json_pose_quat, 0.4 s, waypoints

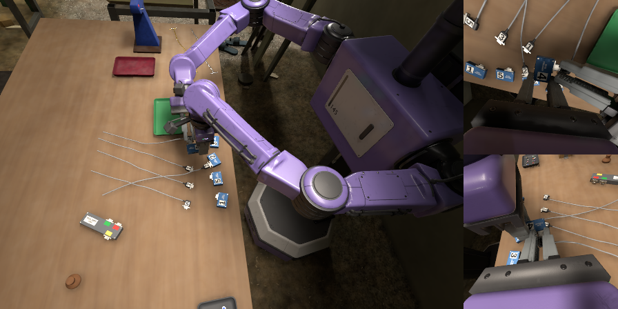R 550 -144 78, 9 81 -57, 99 -11 0, 14. L 519 -106 70, -1 0 -100, -6 -100 0, 29. Camera 625 302 705, -25 -48 -84, -95 30 11
{"right": {"position": [0.550, -0.144, 0.078], "rotation": [0.308, -0.662, -0.590, -0.345], "gripper": 0.014}, "left": {"position": [0.519, -0.106, 0.070], "rotation": [0.001, 1.000, -0.030, -0.003], "gripper": 0.029}}

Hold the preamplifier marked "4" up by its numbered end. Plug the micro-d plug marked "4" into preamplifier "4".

{"right": {"position": [0.551, -0.136, 0.078], "rotation": [0.327, -0.635, -0.615, -0.334], "gripper": 0.000}, "left": {"position": [0.521, -0.109, 0.070], "rotation": [0.004, 0.999, -0.031, -0.001], "gripper": 0.000}}
